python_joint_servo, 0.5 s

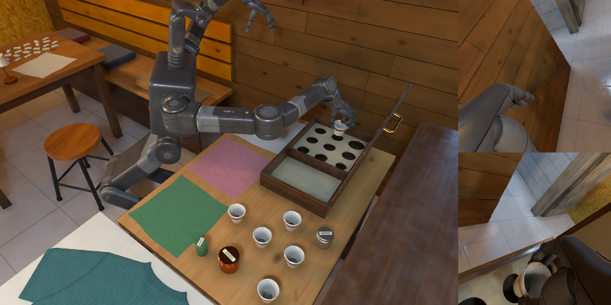R joints 101 19 -88 60 -118 69 -127, 719 -119 95, 0 0 -100, 99 -12 0, 42, tips 15 16 124, 24 71 125, 6 73 125, -10 42 58, -21 41 52. L joints 149 67 -92 108 98 -98 42, 420 321 351, 0 0 -100, -100 0 0, 96, tips 15 12 123, 21 -106 124, 4 -106 125, -13 -107 122, -28 -104 102. Torso joints 188. Base. Camera 210 -1150 899, 2 75 -67, 100 -5 -2
right.servo_j([1.769, 0.324, -1.544, 1.047, -2.059, 1.202, -2.214])
right.gripper.move(0.042)
right.move_thumb(0.015, 0.016, 0.124)
right.move_index(0.024, 0.071, 0.125)
right.move_middle(0.006, 0.073, 0.125)
right.move_ring(-0.010, 0.042, 0.058)
right.move_little(-0.021, 0.041, 0.052)
left.servo_j([2.593, 1.175, -1.604, 1.890, 1.705, -1.704, 0.725])
left.gripper.move(0.096)
left.move_thumb(0.015, 0.012, 0.123)
left.move_index(0.021, -0.106, 0.124)
left.move_middle(0.004, -0.106, 0.125)
left.move_ring(-0.013, -0.107, 0.122)
left.move_little(-0.028, -0.104, 0.102)
torso.move(0.188)
base.move(0.000, 0.000, 0.000)

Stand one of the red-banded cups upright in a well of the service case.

right.servo_j([1.726, 0.296, -1.579, 1.027, -2.113, 1.197, -2.110])
right.gripper.move(0.027)
right.move_thumb(0.015, 0.023, 0.124)
right.move_index(0.023, 0.070, 0.125)
right.move_middle(0.006, 0.068, 0.124)
right.move_ring(-0.010, 0.042, 0.057)
